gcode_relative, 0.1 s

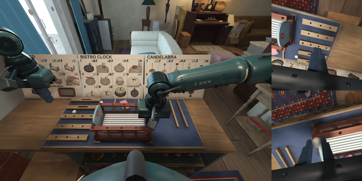R 358 -64 159, 0 0 -100, 0 100 0, 22. L 400 329 266, 1 0 -100, 0 100 0, 0. Base. Head 0 41. Camera 113 0 560, 75 0 -66, 0 -100 0

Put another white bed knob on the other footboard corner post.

T1 G91 G1 X-0.3 Y0.1 Z-2.1 A0.0 B0.0 C0.0 S0.5
T2 G91 G1 X0.0 Y0.0 Z0.0 A0.0 B0.0 C0.0 S0.2
